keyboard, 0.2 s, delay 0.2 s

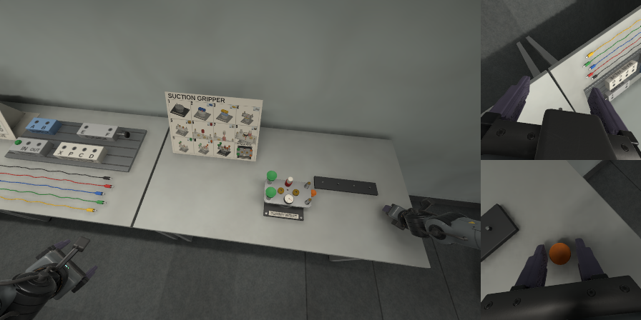R 641 824 206, 30 87 39, 80 0 -61, 45. L -454 607 24, -32 88 35, -64 -47 61, 94. Base. Camera 850, 0 87 49, 100 0 0

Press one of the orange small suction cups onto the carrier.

R> x20
